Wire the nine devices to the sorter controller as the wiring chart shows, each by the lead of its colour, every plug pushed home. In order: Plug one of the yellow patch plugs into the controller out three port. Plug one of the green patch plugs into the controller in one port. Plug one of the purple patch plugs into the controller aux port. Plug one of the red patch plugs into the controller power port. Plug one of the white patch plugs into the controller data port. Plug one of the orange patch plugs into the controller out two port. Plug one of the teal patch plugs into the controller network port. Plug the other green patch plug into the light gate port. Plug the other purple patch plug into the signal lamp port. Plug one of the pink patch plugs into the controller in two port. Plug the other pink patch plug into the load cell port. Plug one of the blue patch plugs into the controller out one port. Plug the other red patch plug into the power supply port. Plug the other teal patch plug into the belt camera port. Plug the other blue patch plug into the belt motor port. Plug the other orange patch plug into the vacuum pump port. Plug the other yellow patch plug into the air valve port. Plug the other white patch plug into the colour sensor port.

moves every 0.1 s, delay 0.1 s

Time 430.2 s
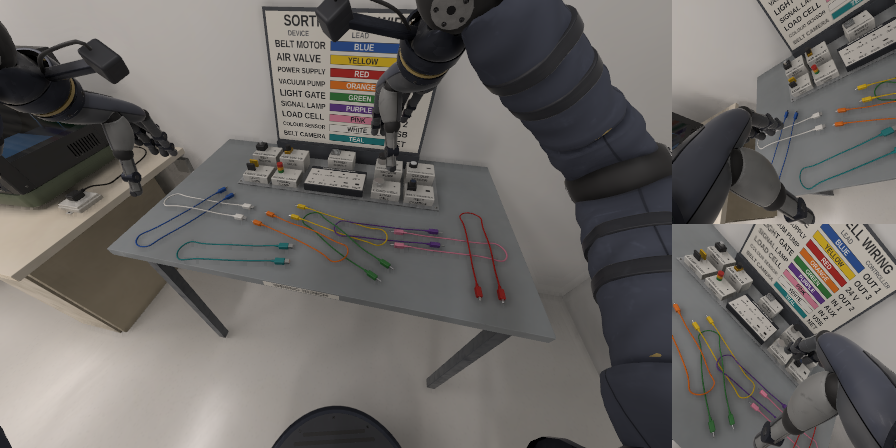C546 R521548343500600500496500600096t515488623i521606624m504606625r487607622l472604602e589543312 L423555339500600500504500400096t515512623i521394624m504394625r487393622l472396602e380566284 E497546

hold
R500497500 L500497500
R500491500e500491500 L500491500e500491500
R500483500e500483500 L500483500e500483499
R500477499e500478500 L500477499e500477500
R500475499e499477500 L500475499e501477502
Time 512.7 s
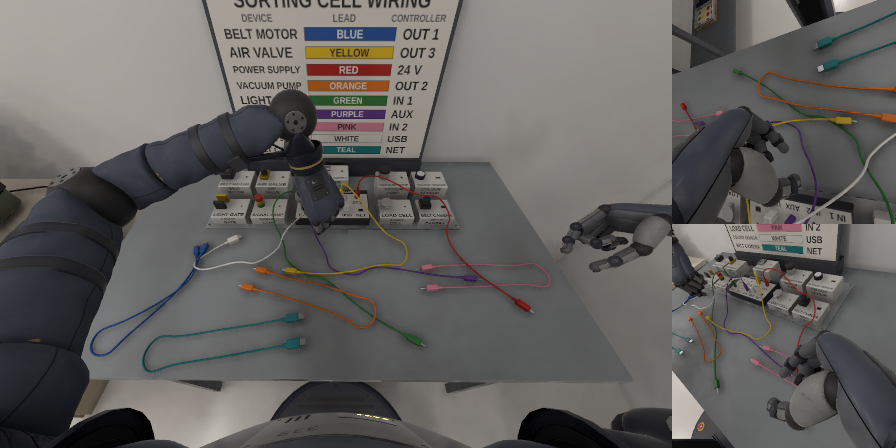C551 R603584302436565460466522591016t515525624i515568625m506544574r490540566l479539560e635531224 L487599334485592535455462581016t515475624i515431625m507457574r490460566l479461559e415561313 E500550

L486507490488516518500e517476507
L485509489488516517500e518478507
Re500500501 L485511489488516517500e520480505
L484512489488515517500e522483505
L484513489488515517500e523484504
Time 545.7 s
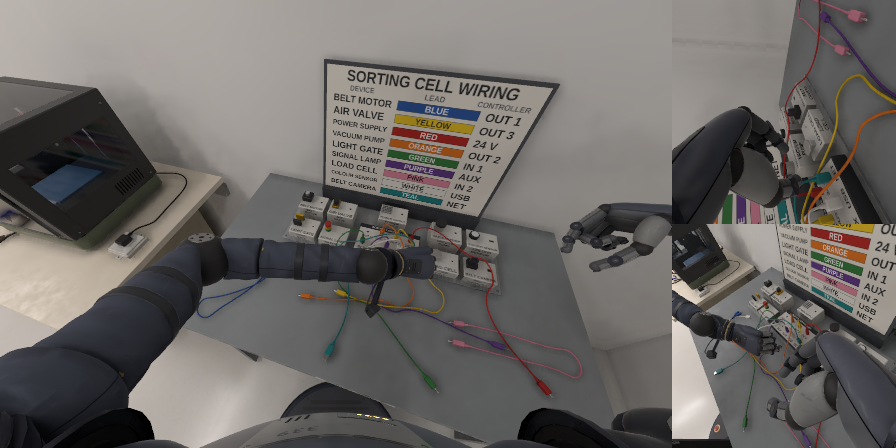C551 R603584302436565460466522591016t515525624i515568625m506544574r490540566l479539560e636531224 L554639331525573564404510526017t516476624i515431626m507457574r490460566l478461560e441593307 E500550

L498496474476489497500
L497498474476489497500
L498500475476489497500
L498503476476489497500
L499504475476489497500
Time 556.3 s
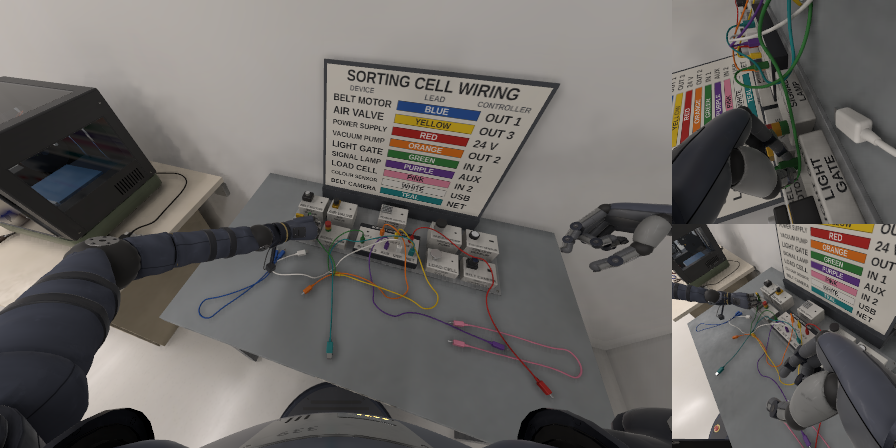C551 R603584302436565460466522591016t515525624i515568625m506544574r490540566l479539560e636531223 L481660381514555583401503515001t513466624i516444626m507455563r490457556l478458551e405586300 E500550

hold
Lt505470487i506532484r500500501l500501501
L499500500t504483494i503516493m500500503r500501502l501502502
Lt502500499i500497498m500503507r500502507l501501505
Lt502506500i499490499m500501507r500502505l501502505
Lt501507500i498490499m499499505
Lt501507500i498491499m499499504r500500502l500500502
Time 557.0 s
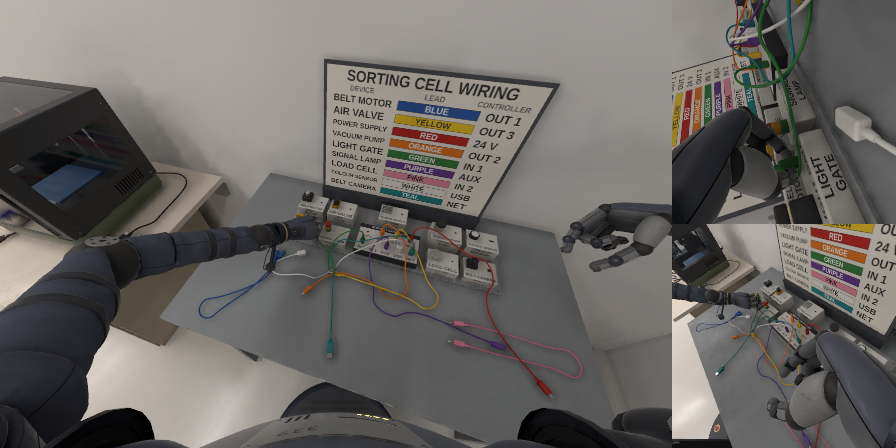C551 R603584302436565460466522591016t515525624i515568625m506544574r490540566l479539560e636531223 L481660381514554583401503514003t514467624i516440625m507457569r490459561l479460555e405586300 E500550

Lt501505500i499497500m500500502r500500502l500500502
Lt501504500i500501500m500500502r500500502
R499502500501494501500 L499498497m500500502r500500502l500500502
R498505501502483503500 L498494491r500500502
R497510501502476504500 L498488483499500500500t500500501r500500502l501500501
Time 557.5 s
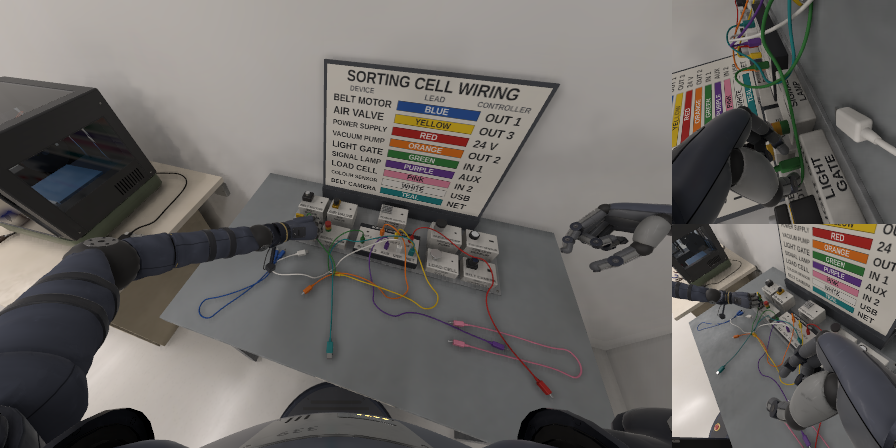C551 R603585302437565458462521590016t515525624i515568625m506544574r490540566l479539560e636533225 L481659381514554583401503514014t515474624i515434625m506456573r490460564l478460558e404586300 E500550

R496514500502474504500 L498480477t500498500
R495516499502473504500 L493469473499500499500t499500500i500497500
R494518498502473504500 L486460471498499499500
R494519498502473504500 L479456471494496497500t500501500e468497465
R495520499503473504500 L472457472486491493500m500501500
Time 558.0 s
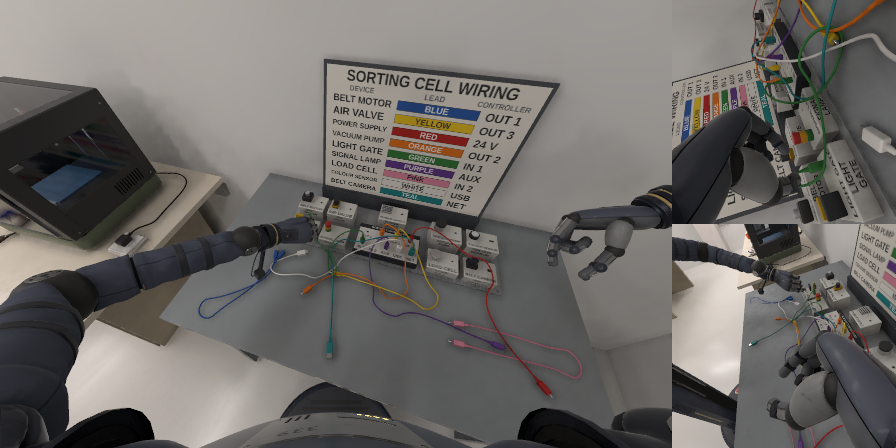C551 R602592301458563435423513562016t515525624i515568625m506544574r490540566l479539560e638554241 L477645368513556581401504513015t515474624i515433625m506456574r490460566l479460559e390590285 E500550

R495522499503474504500 L467461472481488490500
R494523498502474504500 L465465472479487490500
R494523497502474504500e490518526 L465468473479488490500
R494522496502475504500e493502523 L467471475480488490500
R495521496502476503500e494493523 L467473477480488491500
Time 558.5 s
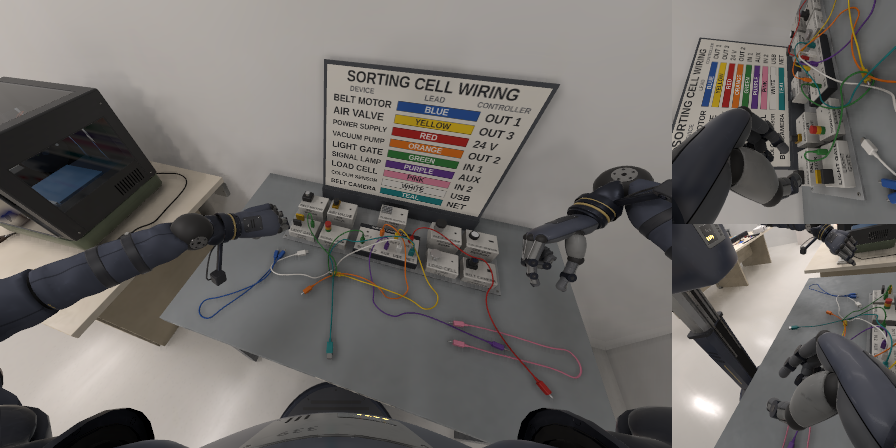C551 R600605300489564424402504517016t515525624i515568625m506544574r490540566l479539560e634570257 L459625352509578561403519489016t515475624i515432625m506457574r490460566l479460559e373578269 E500550

R496523496503475504500e493491525 L466474476479488491500
R495526496503474504500e492492524 L465473475479488490500
R495527495503474504500e491497522 L464474475478487490500
R495528494503474504500e490502520 L463474476478487490500
R496529494502474504500e490505516 L463476476478487489500
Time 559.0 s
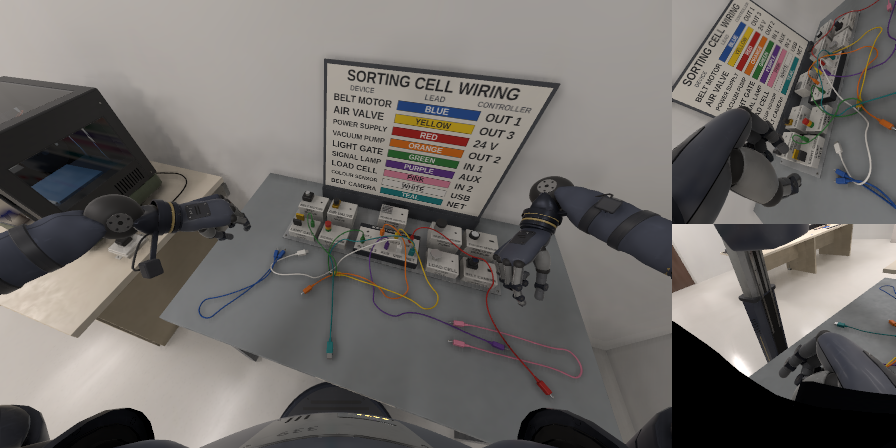C551 R599618298520568430405497469016t515525624i515568625m506544574r490540566l479539560e630566270 L440611337513595530413525458015t515475624i515432625m506457574r490460566l479460559e363561253 E500550

R496530494502473505500e489506517 L464477476478486489500
R496532493503473505500e490502516 L464478477478486490500
R497533493503474504500e489501517 L464478478479487490500
R498536492503474504500e489503515 L465479478479487490500
R499539492503475504500e489507513 L466481478478487490500
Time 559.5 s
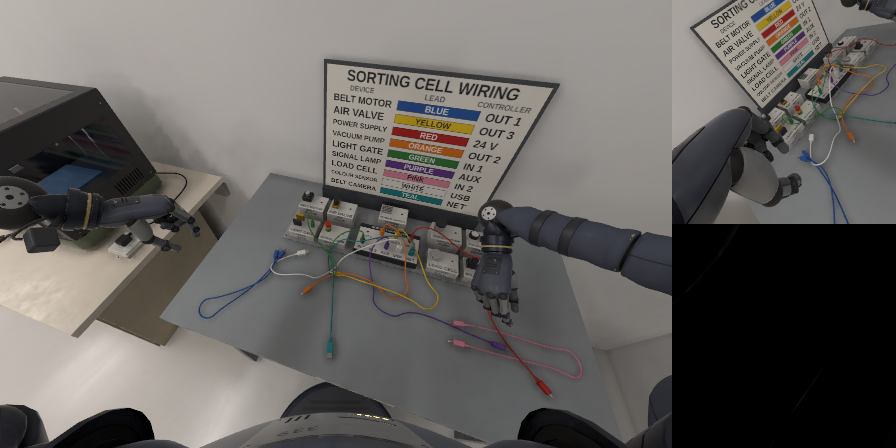C551 R598636295546574450433492426016t515525624i515568625m506544574r490540566l479539560e624568280 L421599322528596496431517430015t515475624i515432625m506457574r490460566l479460559e361547236 E500550

R501542491502480504500e489512510 L467483479478487490500
R503542492501487503500e490517505 L469484480478488490500
R505537494501494501500e492517502 L471485481478488490500
R505527496 L474488483479487491500
R503513498 L479491487479487491500
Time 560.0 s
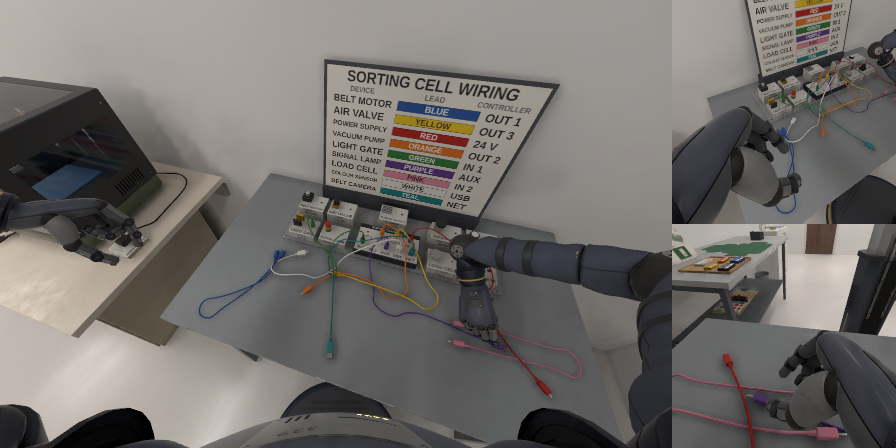C551 R599658291555578469460491409016t515525624i515568625m506544574r490540566l479539560e618576284 L404588309550581468452495413015t515475624i515432625m506457574r490460566l479460559e362540227 E500550

R500503499 L485494491481489491500
L492497496489495495500
L497500499497499499500
hold
hold
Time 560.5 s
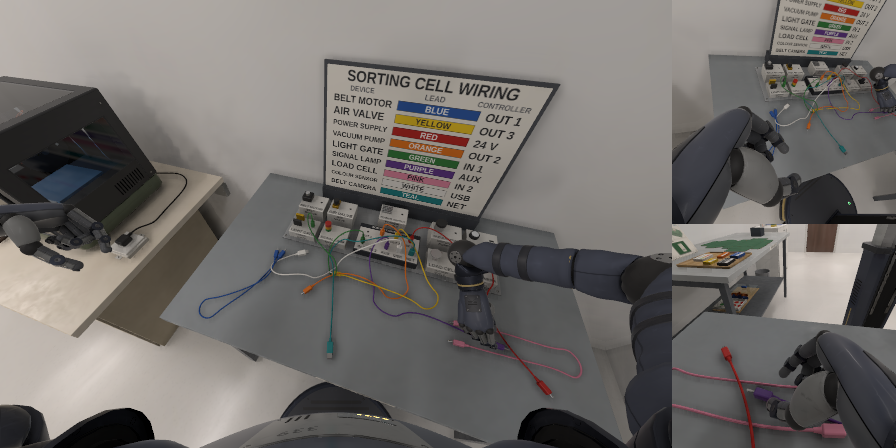C551 R600662291555578469460492409016t515525624i515568625m506544574r490540566l479539560e617577284 L398585305564565458464477410015t515475624i515432625m506457574r490460566l479460559e363538226 E500550

hold
R504509497505501499500t500502500i499498500
R509517495508502498500t500504499i500497499
R510518494506501499500t501509498i501492498m500500498r500501498l500500498
R509514496t500502500i500498500m500499500r500501500l500501500
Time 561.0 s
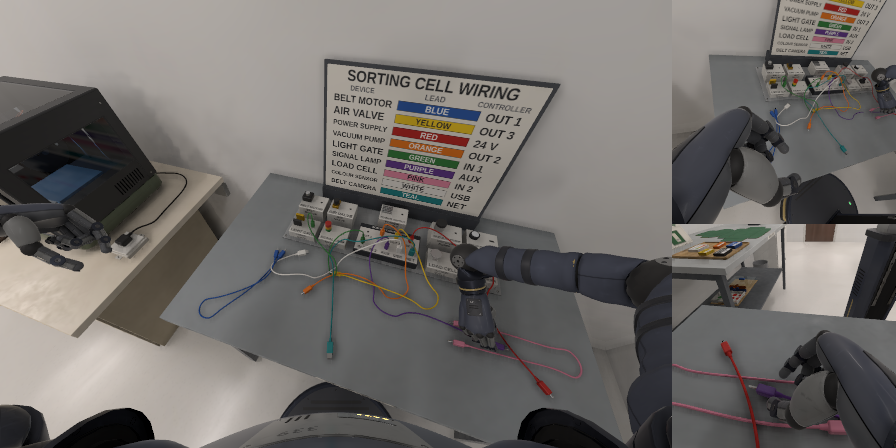C551 R602665290555579473458498409014t515527624i515567625m506544574r490540566l479539560e619578282 L398585305564565458464477410015t515475624i515432625m506457574r490460566l479460559e363538226 E500550

R505509498t501506499i501494499m500500499r500501499l500500499
R502505499500500500500t501509498i501491498m500500497r500500497l500500498
R501502500t500501500i500499500m499500500r500500501l500500501 L500500500
Rt499495501i499505501
Rt499493502i499507502m500500502r500500502l500500502
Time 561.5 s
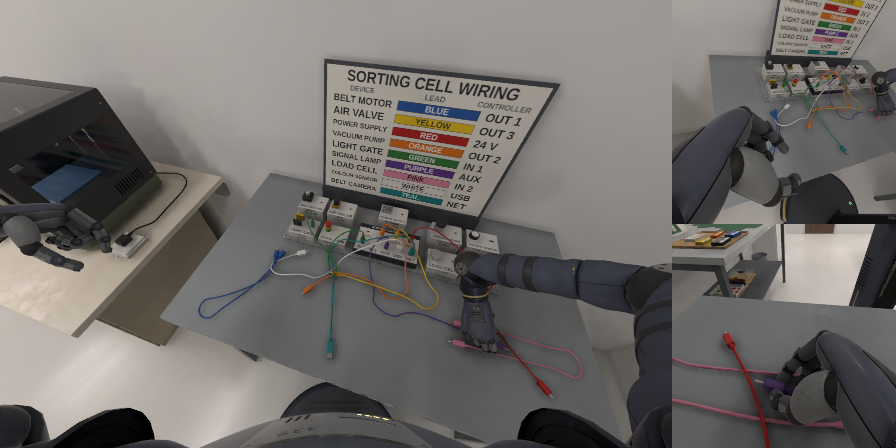C551 R605670289556579474458500409002t516534623i516559624m506544572r490540564l478539558e619579281 L398585305564565458464477410015t515475624i515432625m506457574r490460566l479460559e363538226 E500550

Rt499500501i499500501m500500501r500500501
Rt499503501
Rt499505500i500495500
Rt500506500i501494500
Rt499506500i501494500
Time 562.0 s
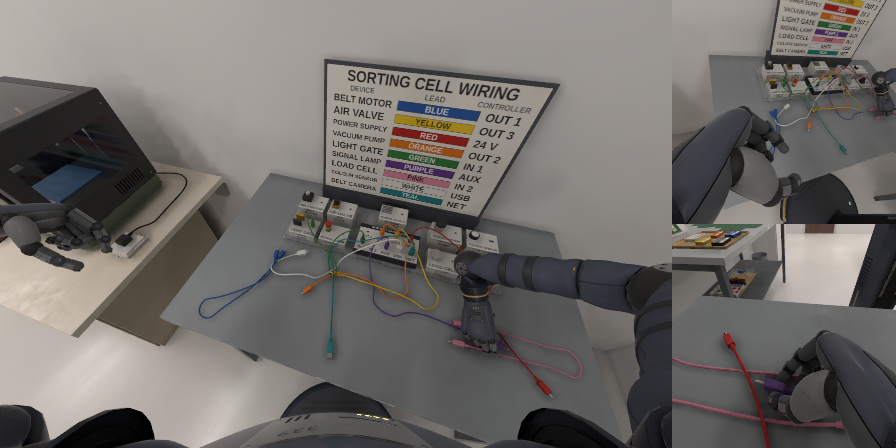C551 R605670289556579475458500409005t516533625i515562626m506543574r490540566l478539560e619579281 L398585305564565458464477410015t515475624i515432625m506457574r490460566l479460559e363538226 E500550

R500501499t499502500i500498500
Rt499507497i501493497m500500499r500500499l501500499
Rt500513495i502488495m500500497r500500497l501500497
Rt501517494i503484494
Ri502485495m500500497r500500497
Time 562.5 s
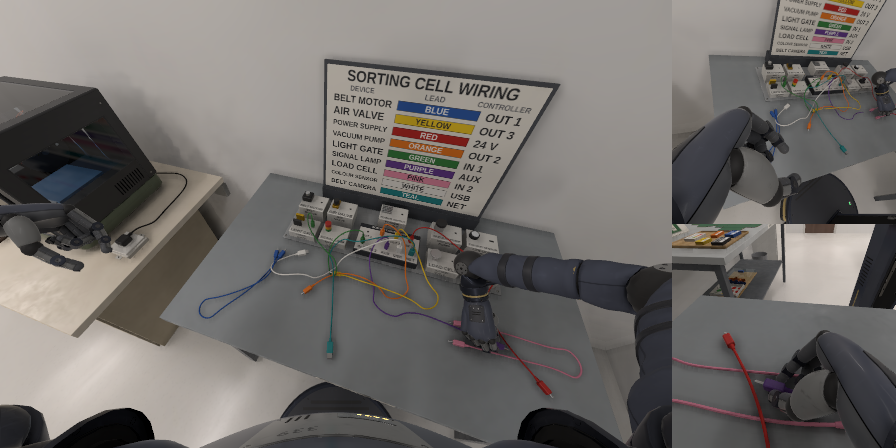C551 R605670289556579475458500409001t516535625i516558625m506544573r490540565l479539559e619579281 L398585305564565458464477410015t515475624i515432625m506457574r490460566l479460559e363538226 E500550

Rt500516494m500500497r500500497l501500497
Rm500500497
Rm500500497r500500497
R500499500m500500497r500500497l500500498
R499491501
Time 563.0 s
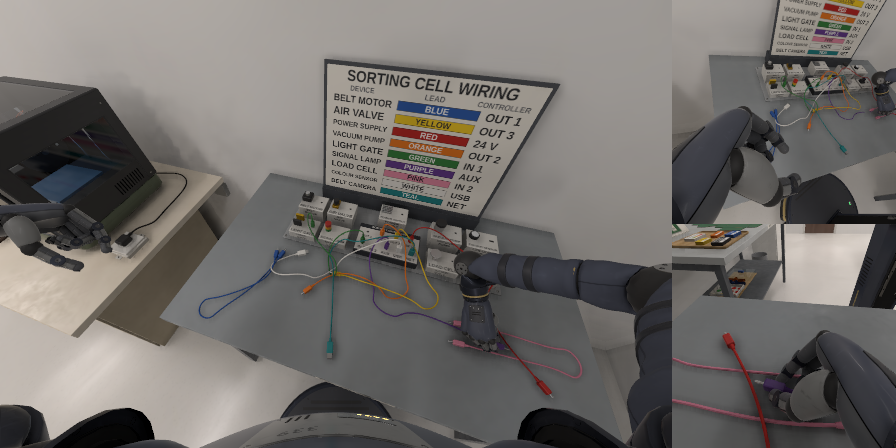C551 R604670289556579475458500409000t516535624i516558625m506544569r490540561l479539555e619579281 L398585305564565458464477410015t515475624i515432625m506457574r490460566l479460559e363538226 E500550

R497480503t501513496i502487495m500500497r500501497l500500498
R491471508501501500500t501508498i502492497m500500497l500501498
R484466513502502501500t500507498i501493497e504483503
R476464520508506504500i501494498m500501498r499502499e505479503
R469464527514511506500t501509497i501492497l500501500e508480497
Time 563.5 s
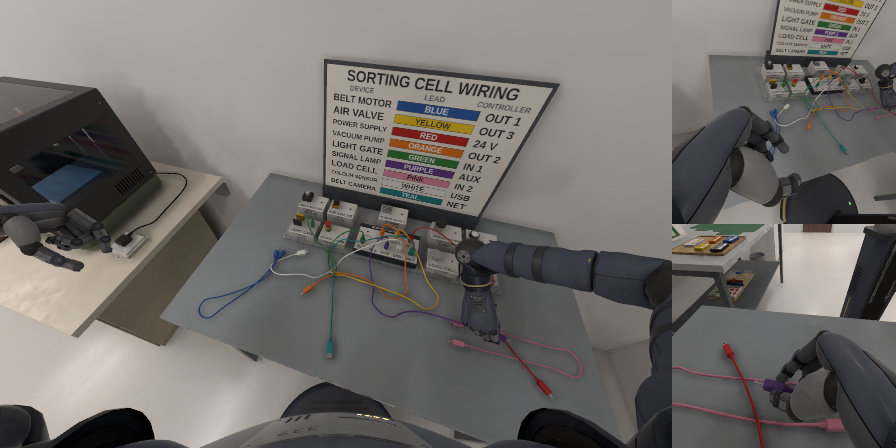C551 R600658292554580475457501410001t516535624i516558625m506544564r490541557l479540552e621574281 L398585305563565458464477410015t515475624i515432625m506457574r490460566l479460559e363538226 E500550

R465468530518513508500t501508498i501492498
R463474531519514509500t501510497i501490497l500501500
R462479532520514509500t501511497i502489497r500501499
R461482533520514509500t501513496i502487496
R460484533520514509500t502514495i503486495l500500499
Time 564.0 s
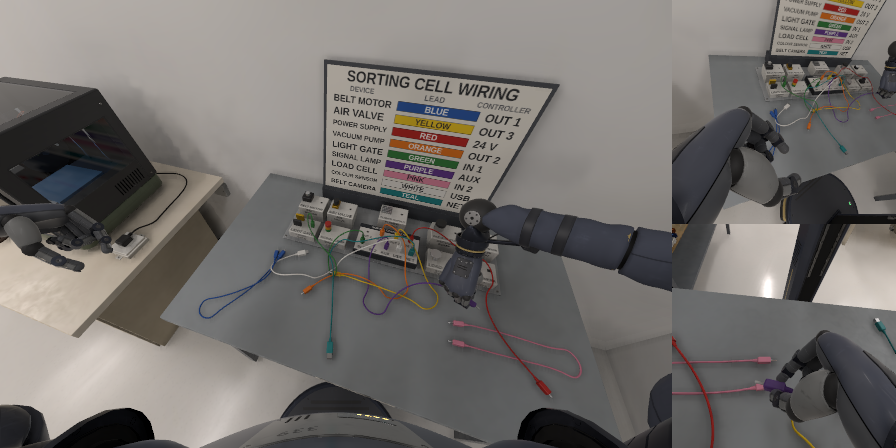C550 R580643310538592494436522427001t515535624i516559626m506545563r490543557l478541552e624566280 L398585305563565458464477410015t515475624i515432625m506457574r490460566l479460559e363538226 E500550

R460487534520514509500t502515495i503484494e498494505
R459490534520514509500e496497507
R458491534520514509500
R458493534521514509500
R457495535521514510500
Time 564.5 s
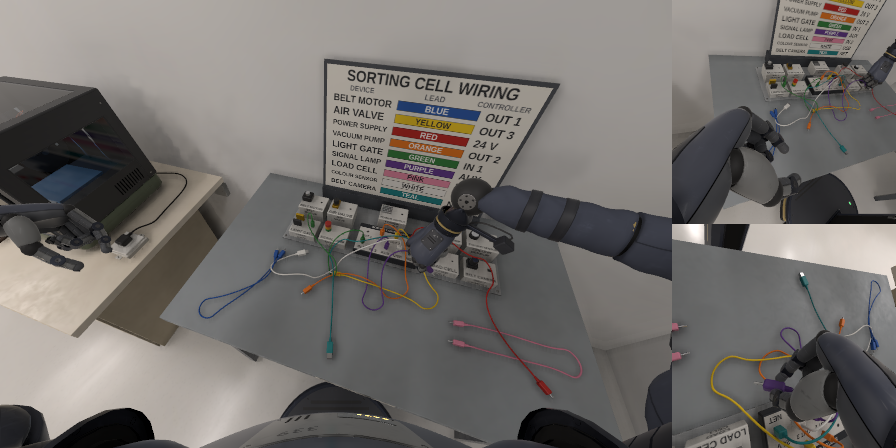C551 R558635329525595520415532458001t516536624i517558626m506545563r490543556l478541551e622564283 L398585305563565458464477410015t515475624i515432625m506457574r490460566l479460559e363538226 E500550

R456497536521514510500
R455499536521513509500
R454502536521513509500
R454504536521514509500
R454506536521514509500
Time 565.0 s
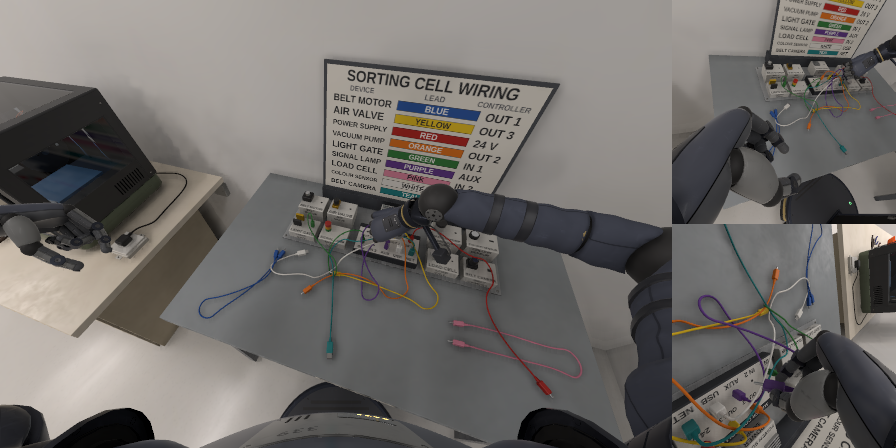C551 R533633351520584550404526494001t516536624i517558626m506545563r490543556l478541551e614571291 L398585305563565458464477410015t515475624i515432625m506457574r490460566l479460559e363538226 E500550

R454509536521514509500
R457513534521514509500
R462519529521513509500t503515495m500500499
R475529519516509506500
R488536508509505503500
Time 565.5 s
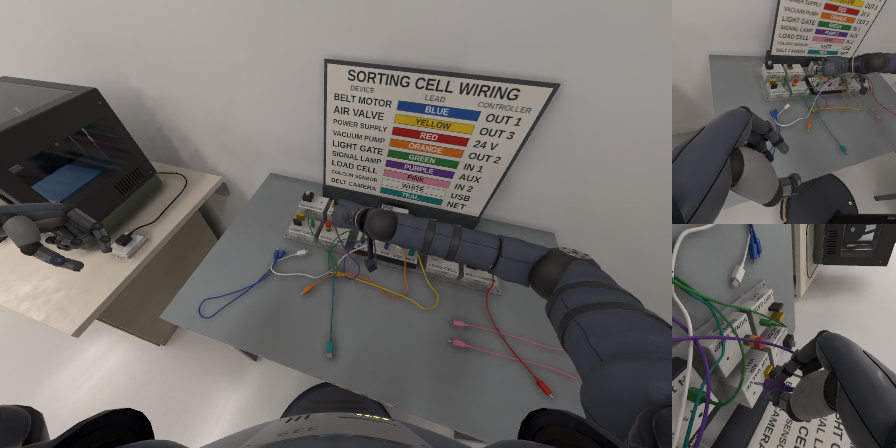C551 R510638371524565572404506526001t516536624i517558626m506545563r490543556l478541551e593594296 L398585305563565458464477410015t515475624i515432625m506457574r490460566l479460559e363538225 E500550

R496534502505503501500
R500528499
R501517499t503513496i501487495
R500506499t499509497i500491497e500500500
Rt499507498i500492498m500500501
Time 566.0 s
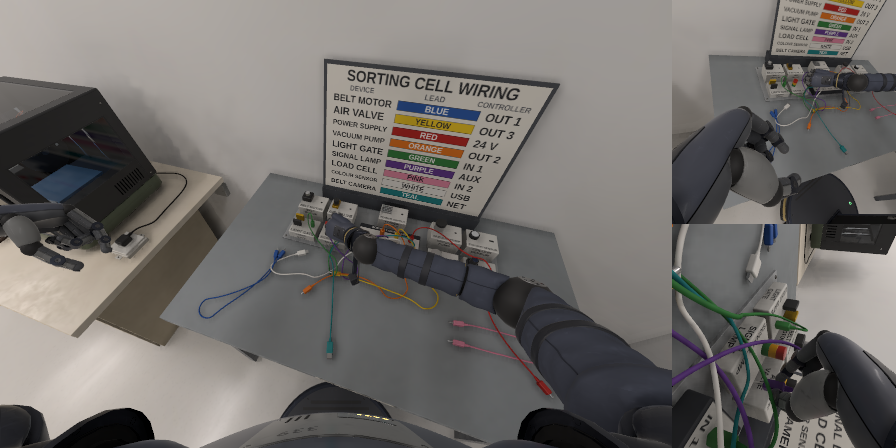C551 R507653373526559576405501532001t517536624i517558626m506545562r490543556l478541551e585606290 L398585305563565458464477410015t515475624i515432625m506457574r490460566l479460559e363538226 E500550

Rr500500501l501500501
hold
Rt500508498m500500501
R500502500501499502500
R500505499502500507500
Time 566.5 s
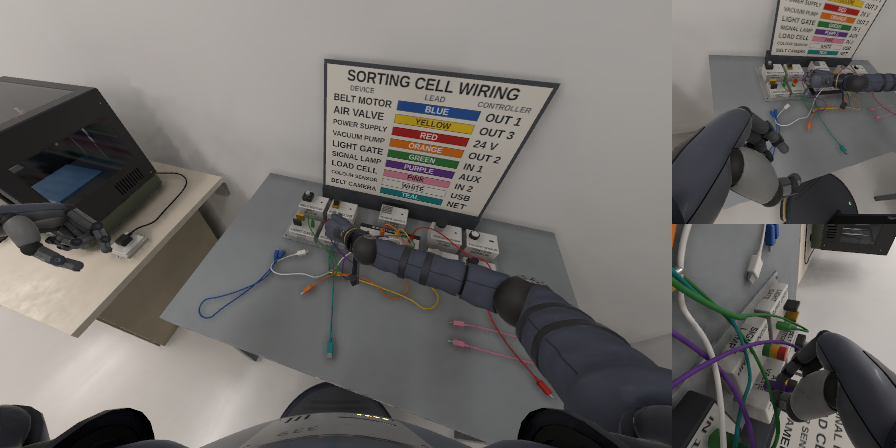C551 R507653373526559576405501532002t515535624i516559626m506545563r490543557l478541552e585605291 L398585305564565458464477410015t515475624i515432625m506457574r490460566l479460559e363538226 E500550

R501506499502500509500
R501505499
R501504500501500501500
R500504500
R500504500
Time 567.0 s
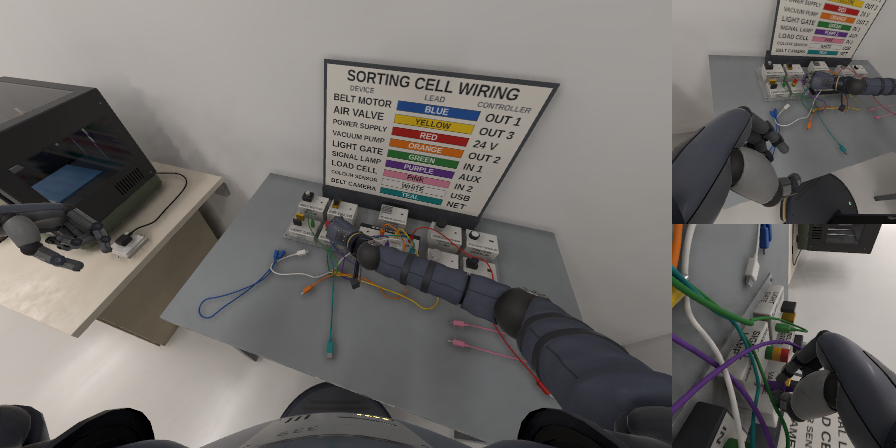C551 R507655373520559578405491531001t514535624i516559626m506545564r490543557l478541552e585609286 L398585305563565458464477410015t515475624i515432625m506457574r490460566l479460559e363538226 E500550

Rt503510497i502489496
Rt502509498i501491497
Ri502490497
Rt502511497i502489496r500500499
Rt502515495i502485495
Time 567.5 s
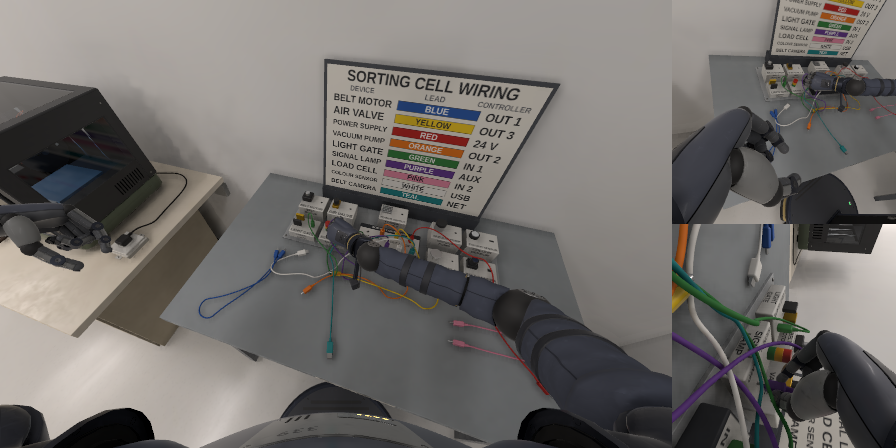C551 R507656373520559578405491531001t514535625i516559626m506545564r490543557l478541552e585609286 L398585305564565458464477410015t515475624i515432625m506457574r490460566l479460559e363538226 E500550

Rt503522491i504477490
Rt503524490i504476489
R501504500t503516495i503483494m500500499l500500499
R502508500
R503510500t503519493i502480492
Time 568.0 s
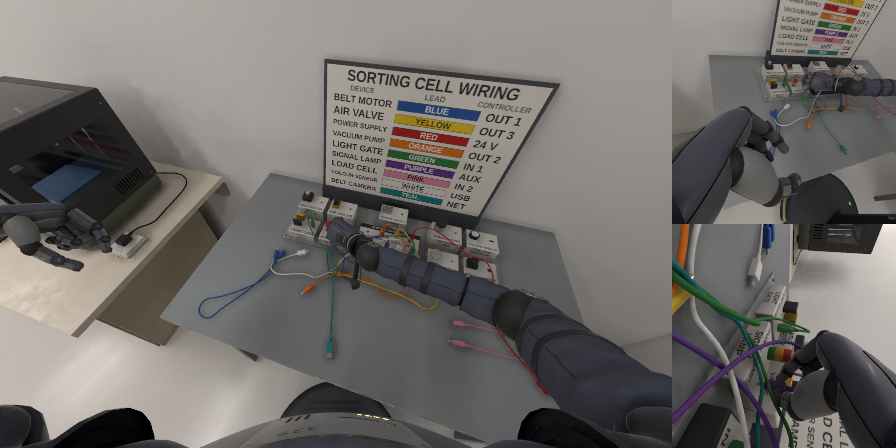C551 R507656373520559578405491531000t514537624i517559626m506545564r490543556l478541551e585610286 L398585305564565458464477410015t515475624i515432625m506457574r490460566l479460559e363538226 E500550

R503510500t504522491i504477490
R504512500t505525489i505473488
R505513501t506528488i506471486
R504510501t507530486i506468484
Rt507531485i507466483
